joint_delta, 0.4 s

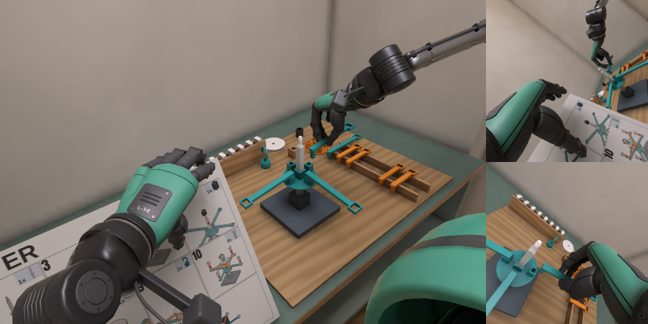R joints 118 50 -108 126 56 -74 83, 487 -115 184, 10 -5 -99, 99 1 10, 6, tips 15 36 124, 24 57 126, 6 58 125, -10 42 56, -22 41 51. L joints -5 40 37 134 102 -67 -46, 406 251 266, 54 -39 -74, -34 70 -62, 96, tips 15 12 123, 21 -106 124, 4 -106 125, -13 -107 122, -28 -104 102. Torso joints 252. Base. Camera 75 360 565, 70 -43 -57, -57 -82 -9

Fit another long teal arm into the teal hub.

R488475503492492493518494t503524490i498486495m499488494r500500500l500500500 L500500500499501500499500 B500500500
